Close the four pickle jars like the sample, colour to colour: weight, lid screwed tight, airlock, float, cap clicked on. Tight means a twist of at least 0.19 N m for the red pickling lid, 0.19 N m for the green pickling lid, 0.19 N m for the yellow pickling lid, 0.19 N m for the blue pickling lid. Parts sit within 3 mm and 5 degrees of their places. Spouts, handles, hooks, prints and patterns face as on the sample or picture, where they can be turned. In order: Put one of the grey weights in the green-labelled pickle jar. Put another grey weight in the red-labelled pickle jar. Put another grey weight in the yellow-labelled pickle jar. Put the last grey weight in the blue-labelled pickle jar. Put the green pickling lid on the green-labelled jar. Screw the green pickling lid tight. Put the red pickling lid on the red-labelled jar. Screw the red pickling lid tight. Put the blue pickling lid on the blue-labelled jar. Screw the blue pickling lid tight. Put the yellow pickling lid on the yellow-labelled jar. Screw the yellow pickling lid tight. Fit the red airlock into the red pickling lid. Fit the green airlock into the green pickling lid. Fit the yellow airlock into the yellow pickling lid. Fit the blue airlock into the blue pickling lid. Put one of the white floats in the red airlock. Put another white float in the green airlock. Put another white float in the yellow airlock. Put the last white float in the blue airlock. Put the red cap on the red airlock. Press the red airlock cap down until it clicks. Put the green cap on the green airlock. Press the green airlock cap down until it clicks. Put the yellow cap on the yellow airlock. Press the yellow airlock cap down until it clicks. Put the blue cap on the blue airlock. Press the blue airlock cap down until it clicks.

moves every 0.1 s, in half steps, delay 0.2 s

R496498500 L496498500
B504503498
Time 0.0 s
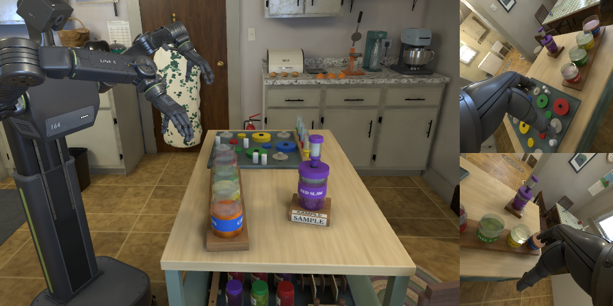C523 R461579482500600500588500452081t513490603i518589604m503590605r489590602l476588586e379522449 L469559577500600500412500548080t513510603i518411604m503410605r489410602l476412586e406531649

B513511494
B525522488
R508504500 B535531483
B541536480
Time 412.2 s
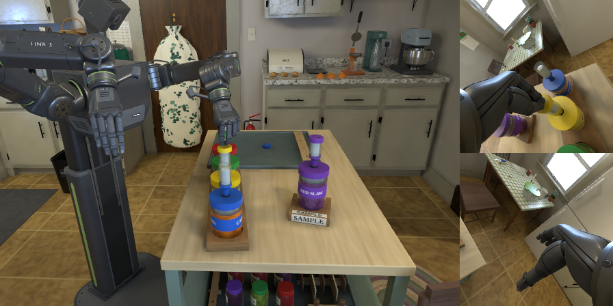C523 R438561421500600500532500405081t513490603i518589604m503590605r489590602l476588586e355514434 L495583472500600500465500594000t512466604i519460605m505460605r492466553l482467549e499544568

L504496498t502488495i498504498r500500498l500500498
L502494500t502490496i498503499m500504498r500500498l500500498
Lt502489496r500500498l500500498
L498494502t502487495i499505498m500505497r500500498
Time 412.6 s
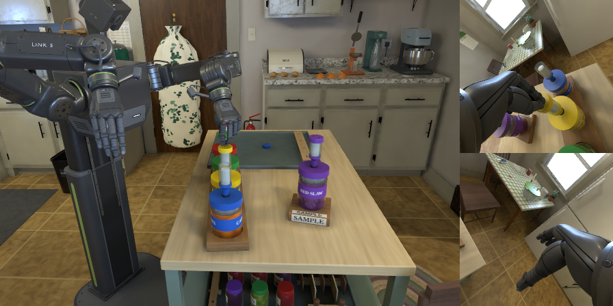C523 R439561421500600500532500405081t513490603i518589604m503590605r489590602l476588586e355514434 L495583472500600500465500594000t512465604i520460605m505460605r492466551l482467546e499544568

Lr500499498l500499498
Lt502488495
Lt501496499i499501500m500501500r500499498
Lt500497499r500499500l500499500
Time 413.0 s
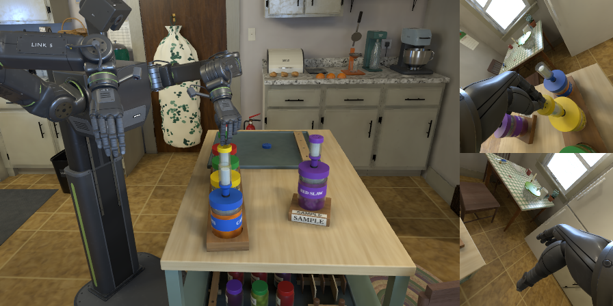C523 R439561421500600500532500405081t513490603i518589604m503590605r489590602l476588586e355514434 L495582472500600500465500594000t513464604i520460605m506460605r492465549l482466544e499544568

Lt501498499i499501500m499501500r500500501l500500501
Lm499501499r500500503l500500502
Lr500501503l501501503
L498502504t501496498
L498512504t500495499m500502499l500500501
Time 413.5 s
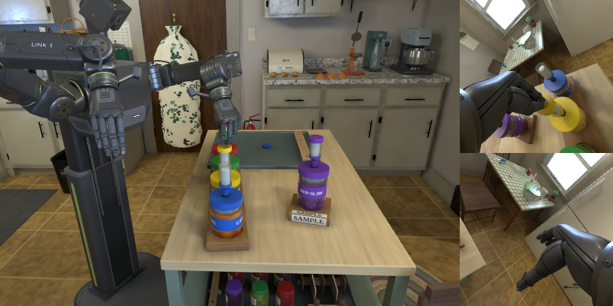C523 R439561421500600500532500405081t513490603i518589604m503590605r489590602l476588586e355514434 L495582472500600500465500594000t513466604i520459605m505459605r492465550l482466545e499544568

L498524504
L500526502
L500528502t501494498i499503499m500503499
L502530502t502489496i498505498m500505498r500500499l501500499
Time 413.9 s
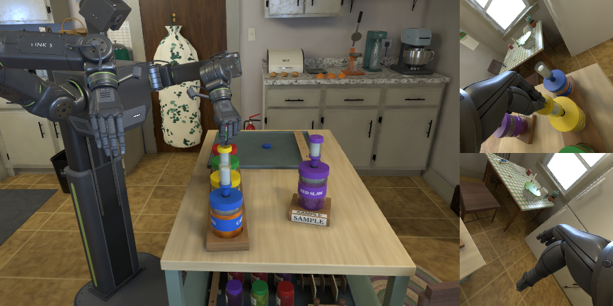C523 R439561421500600500532500405081t513490603i518589604m503590605r489590602l476588586e355514434 L495583472500600500465500594000t512465604i520459605m505459605r492466551l482466546e499544569

L502532502t502487495i498506497m500506497r500500498l500499498
hold
L502534500502500502500r500500498l500500498
Lr500499498l500499498
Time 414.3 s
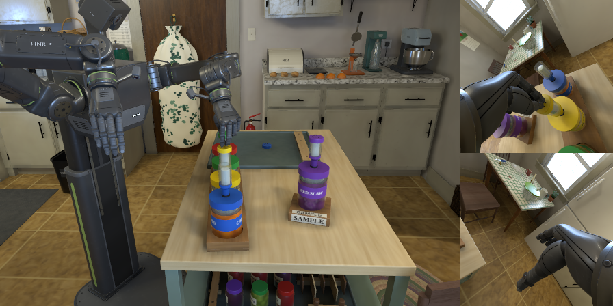C523 R438561421500600500532500405081t513490603i518589604m503590605r489590602l476588586e355514434 L495583472501600499465501594000t512464604i519459605m506459605r492466550l482466545e499545569

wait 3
Lr499499499
hold
hold
L502508498502500500500
L502512500
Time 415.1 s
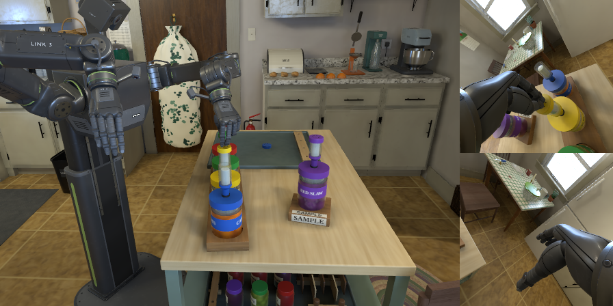C523 R438561421500600500532500405081t513490603i518589604m503590605r489590602l476588586e355514434 L495583472500600499465501594000t512464604i520459605m506460605r491464547l481464543e499545569

L502504500
L500496502
L498494502
hold
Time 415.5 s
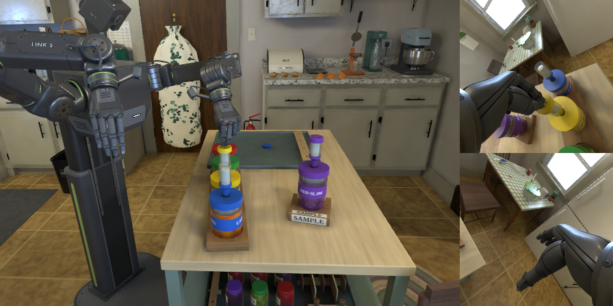C523 R439561421500600500532500405081t513490603i518589604m503590605r489590602l476588586e355514434 L495583472500600500465500594000t513464604i519459605m506460605r491464547l481464543e499545568

L498494502
hold
hold
hold
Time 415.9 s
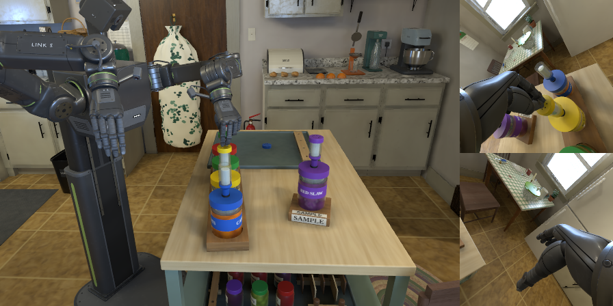C523 R439561421500600500532500405081t513490603i518589604m503590605r489590602l476588586e355514434 L495583472500600500465500594000t513464604i520459605m506459605r491464547l481464543e499545569

L504484506
L512472514500498500500m498505497
L535470537500494500500t501498499i501497501m499497500r500500501l500500501
L562480563500490500500t500517501i503482502m500481502r500501503l501502504
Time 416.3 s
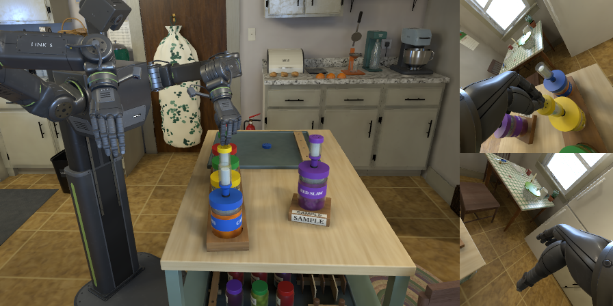C523 R439561421500600500532500405081t513490603i518589604m503590605r489590602l476588586e355514434 L495582472500600500465500594000t513464604i520459605m506459605r491464547l481464543e499544569

L584500584500486500500t500529500i503472501m500469501r501503506e512508576
L598518596500484500500t500529500i501478500r500502507l500501503e510514588
L602532602500484500500i499483499m499484499
L603540604500484500500t500507500i497493499m500495499l500500501
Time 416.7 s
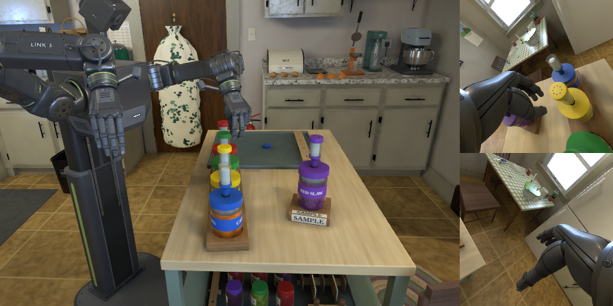C523 R439561421500600500532500405081t513490603i518589604m503590605r489590602l476588586e355514434 L505579480500600500461500592031t513482605i522439607m506437607r492466551l482466546e500544575

L599542606500486500500i498496499r500500501l500500502
L593544608500486500500
L587546612502486500500
L581548616502486500500e486522584
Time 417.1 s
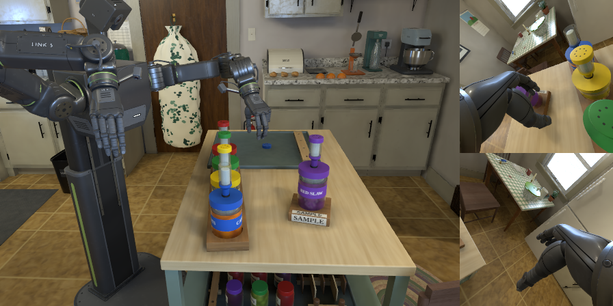C523 R439561421500600500532500405081t513490603i518589604m503590605r489590602l476588586e355514434 L520585495500600499453500588053t513494605i520429605m505428605r491466555l481466548e501548590

L575548622502486500500
L567548626500486500500
L559548631500486500500
L551548633500486498500
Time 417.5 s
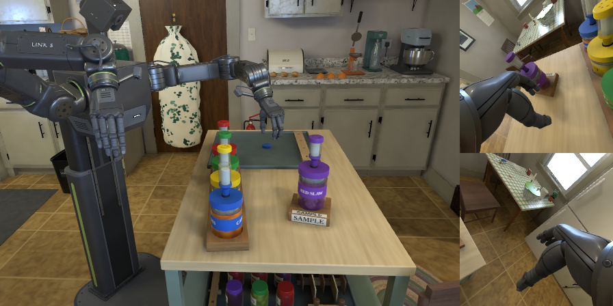C523 R439561421500600500532500405081t513490603i518589604m503590605r489590602l476588586e355514434 L533592513499600500447500585053t513493605i520428605m505428605r491466555l481466549e500552603

L541548637502486498500
L533546637502484498500
L523546641502484500500
L515544642500484500500
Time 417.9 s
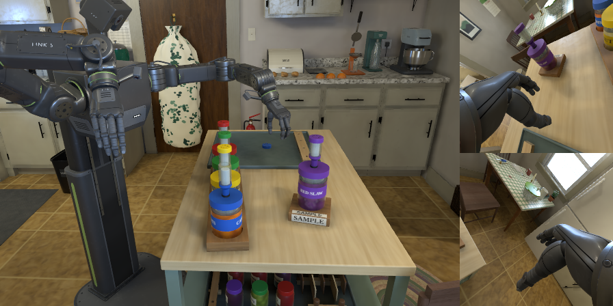C523 R439561421500600500532500405081t513490603i518589604m503590605r489590602l476588586e355514434 L542600533500600500441500581053t513493605i520428605m505428605r491466555l481466549e495556617

L507544644500486500500
L499542644500486500500
L493542644502486500500
L487542644502486500500
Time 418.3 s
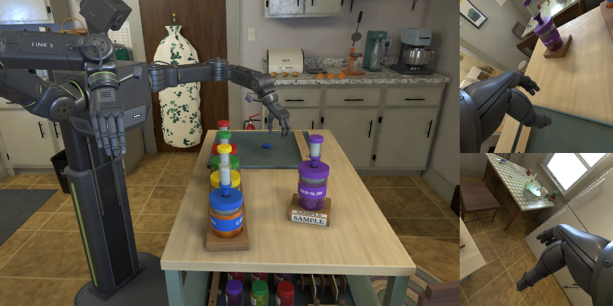C523 R439561421500600500532500405081t513490603i518589604m503590605r489590602l476588586e355514434 L545607554500600499435501576053t513493605i520428605m505428605r491466555l481466549e487558631

L485542642502486500500
L483542642500486500500
L483546640500484500500
L481552638500484500500
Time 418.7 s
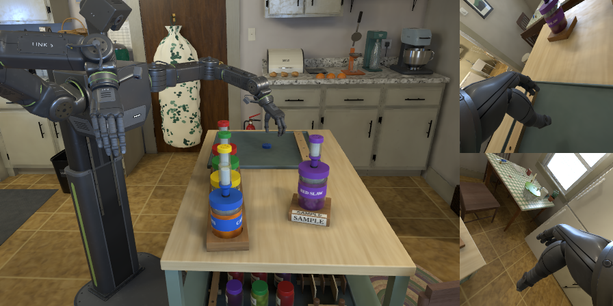C523 R439561421500600500532500405081t513490603i518589604m503590605r489590602l476588586e355514434 L544613576500600500429500571053t513493605i520428605m505428605r491466555l481466549e476558643

L483564624502486500500
L485572608502488500500
L490570574
L493560542
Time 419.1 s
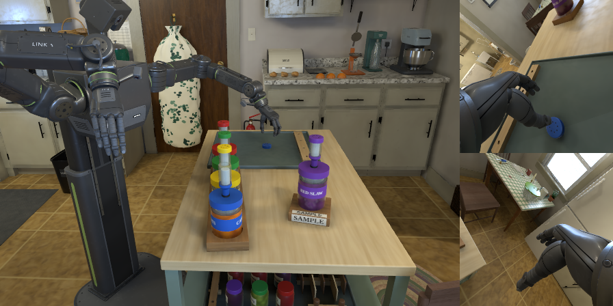C523 R439561421500600500532500405081t513490603i518589604m503590605r489590602l476588586e355514434 L542622596500600500424500565053t513493605i520428605m505428605r491466555l481466549e465557651

L496542518
hold
hold
hold
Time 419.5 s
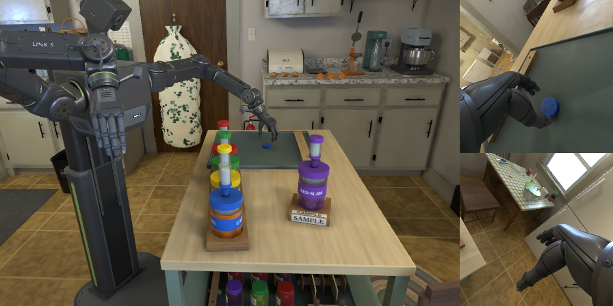C523 R439561421500600500532500405081t513490603i518589604m503590605r489590602l476588586e355514434 L541631603500600500422500563053t513493605i520428605m505428605r491466555l481466549e464557652

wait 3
L496498498
L496498496
hold
hold
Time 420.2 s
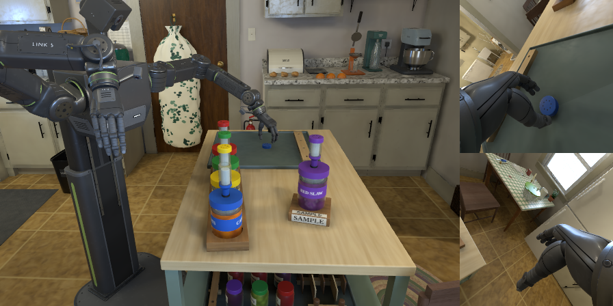C523 R439561421500600500532500405081t513490603i518589604m503590605r489590602l476588586e355514434 L541632604500600500422500563053t513493605i520428605m505428605r491466555l481466549e464557651

L498498498
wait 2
L498506500
L496514500
L496522500
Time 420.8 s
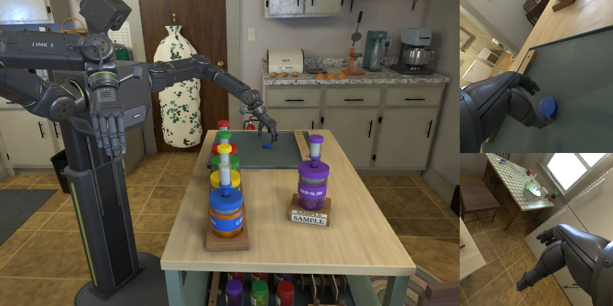C523 R439561421500600500532500405081t513490603i518589604m503590605r489590602l476588586e355514434 L541632603500600500422500563053t513493605i520428605m505428605r491466555l481466549e464557651

L496526500t500497500i500503500m500503500l501501501
L498528500t500495500i500505500m500505500
L498526502i500505500m500505500
L498518502t500496500i500505500m500505500
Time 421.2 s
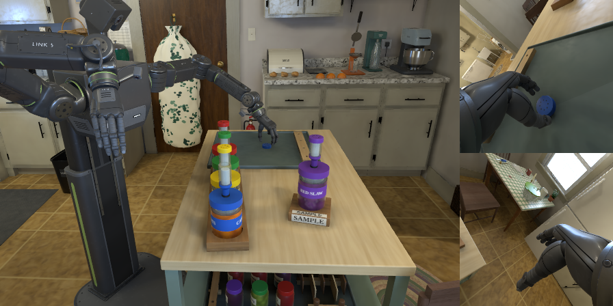C523 R439561421500600500532500405081t513490603i518589604m503590605r489590602l476588586e355514434 L541634603500600500422500563052t513493605i520429605m505428605r491466555l482466549e465557651

Lt500496500i500505500m500505500
Lt500496500i500505500m500505500
Lt499496500i500505500m500505500
Lt500501500i500500501m500505500
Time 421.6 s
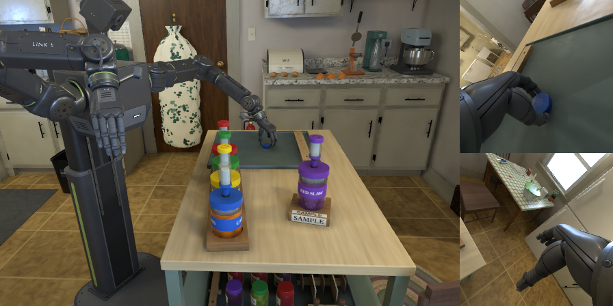C523 R439561421500600500532500405081t513490603i518589604m503590605r489590602l476588586e355514434 L541638603500600500422500563040t513488605i520435605m505435605r491467555l482467550e466558650

Lt500496500i500501500m500502500
Lt501489498i499504499m500503498r500499498l500500499
Lt501483497i499507498m500505498r500500497l500500498
L498496498t501488498i499505499m500505498l501500498
